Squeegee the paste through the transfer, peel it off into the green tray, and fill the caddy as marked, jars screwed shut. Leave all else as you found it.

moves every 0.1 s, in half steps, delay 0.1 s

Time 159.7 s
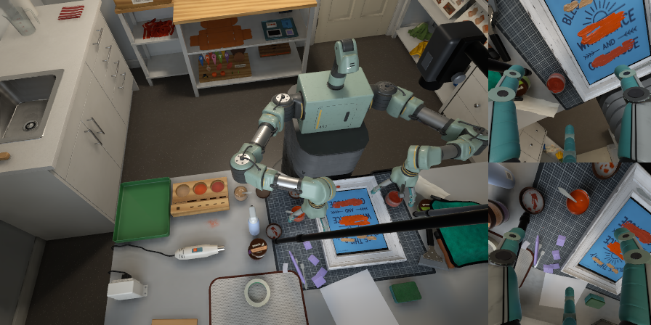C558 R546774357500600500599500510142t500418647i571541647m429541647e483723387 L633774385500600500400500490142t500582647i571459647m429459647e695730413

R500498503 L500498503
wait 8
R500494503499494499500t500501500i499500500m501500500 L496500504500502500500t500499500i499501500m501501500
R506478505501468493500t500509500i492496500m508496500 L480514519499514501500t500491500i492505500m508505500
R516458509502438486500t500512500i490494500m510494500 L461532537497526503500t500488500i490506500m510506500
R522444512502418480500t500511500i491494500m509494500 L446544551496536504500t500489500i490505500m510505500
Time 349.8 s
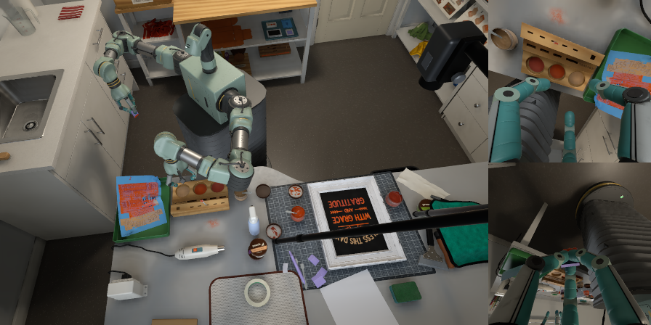C558 R338771504525594476594483530001t500492646i507501646m491507647e325727587 L416763400500600500445500417068t500541644i537479645m464479645e480720376

B490508503
B480516505
B469524508
B460531511
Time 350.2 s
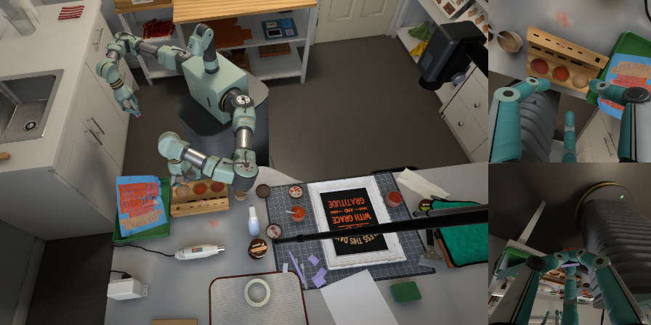C558 R343771503526594476593482531001t500492646i507500646m491507647e329727586 L422763400501600500445500416068t500541644i537479645m464479645e486720377

B453536513
B449540513
B448540513
B450539513
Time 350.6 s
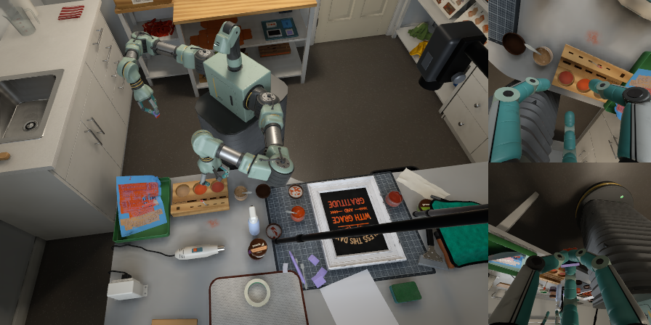C558 R370770501526594477592483534001t500492646i507501646m491507647e350727584 L453763400500600500448500414068t500541644i537479645m464479645e515720380

B455535513
B461531511
B469524509
B480516506
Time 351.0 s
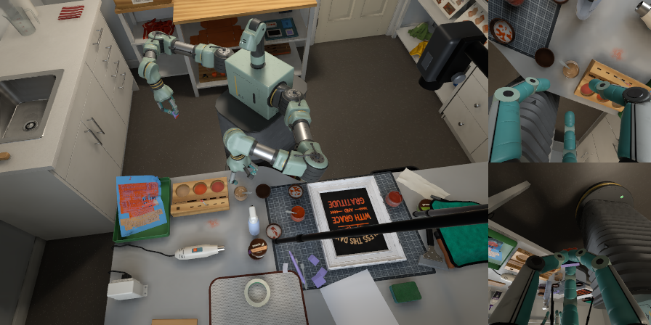C558 R394770499526594478591483538001t500492646i507501646m491507647e371727581 L480763401500600500451500413068t500541644i537479645m464479645e543720383

B491508503
B494509504
B488519511
B480532519
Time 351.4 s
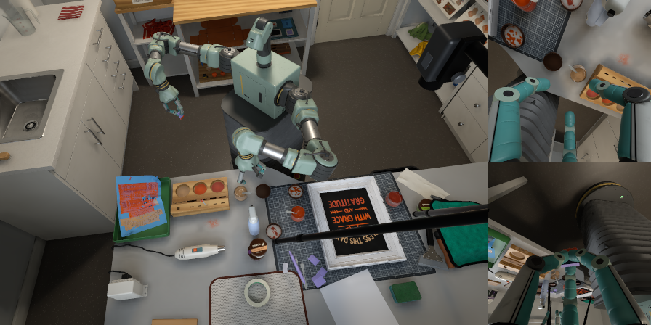C558 R399771497527594479590482539001t500492646i507500646m491507647e378727580 L486764401501600500453500412068t500541644i537479645m464479645e552720384

B474540524
B474541525
B479534520
B488521512
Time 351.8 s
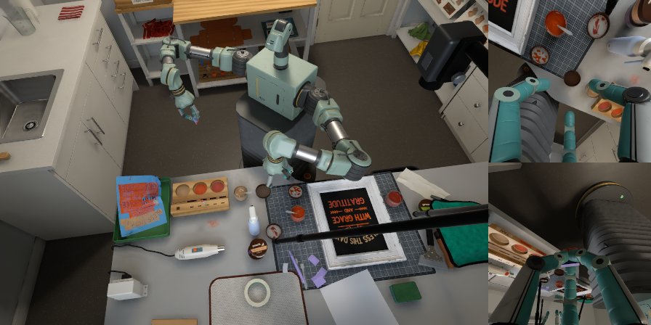C558 R422769486527594481588484545001t500492646i507501646m491507647e392727568 L516763396499600500459500409068t500541644i537479645m464479645e579720384

B496511507
B503515510
B506530520
B508545529
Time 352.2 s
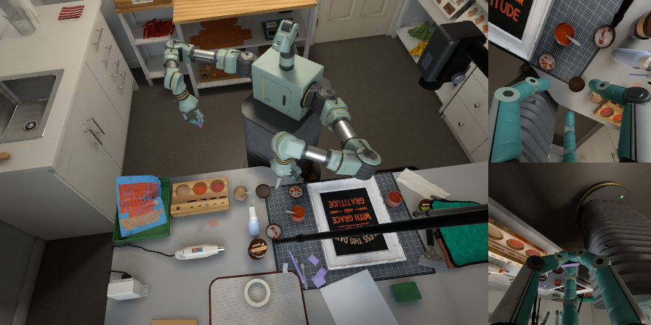C558 R425772481530594481586482547001t500492646i507500646m491507647e398728561 L521763394501600500461500408068t500541644i537479645m464479645e589720382

B508554534
B508555535
B507548530
B505533522
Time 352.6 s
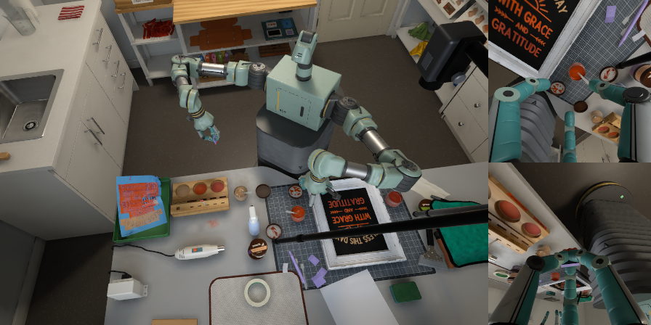C558 R448770452530594485581483556001t500492646i507501646m491507647e408727532 L552764375499600501471501404068t500541644i537479645m464479645e617720374

B503516511
hold
hold
hold
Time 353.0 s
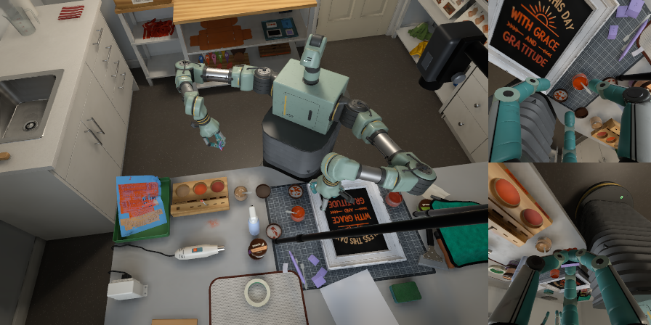C558 R452771447531594485580483558001t500492646i507501646m491507647e414728522 L558763372500600500473500404068t500541644i537479645m464479645e627720370

hold
hold
hold
hold
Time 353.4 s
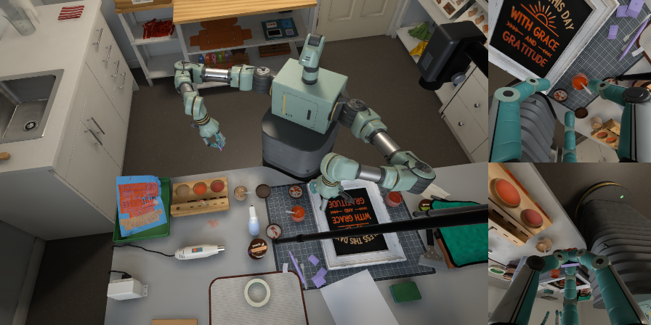C558 R452771446531594485580483558001t500492646i507501646m491507647e413727521 L559763372500600500473500404068t500541644i537479645m464479645e627720370

hold
hold
L501498501
hold
